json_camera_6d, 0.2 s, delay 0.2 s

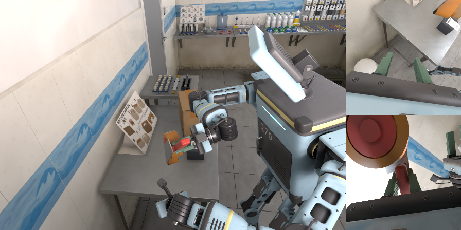R 15 124 846, -94 34 -4, 34 91 -23, 22. L -20 328 850, -22 25 94, 92 -28 28, 51. Base. Camera 1044, -7 -83 -56
{"right": {"position": [0.015, 0.124, 0.846], "rotation": [0.046, 0.231, 0.972, 0.339, 0.912, -0.233], "gripper": 0.022}, "left": {"position": [-0.020, 0.328, 0.850], "rotation": [-0.330, -0.929, 0.167, 0.919, -0.276, 0.282], "gripper": 0.051}, "base": [0.000, 0.000, 0.000]}

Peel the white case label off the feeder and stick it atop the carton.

{"right": {"position": [0.016, 0.123, 0.847], "rotation": [0.042, 0.225, 0.973, 0.336, 0.914, -0.226], "gripper": 0.000}, "left": {"position": [-0.020, 0.327, 0.851], "rotation": [-0.330, -0.929, 0.168, 0.919, -0.275, 0.282], "gripper": 0.051}, "base": [0.014, 0.033, 0.034]}
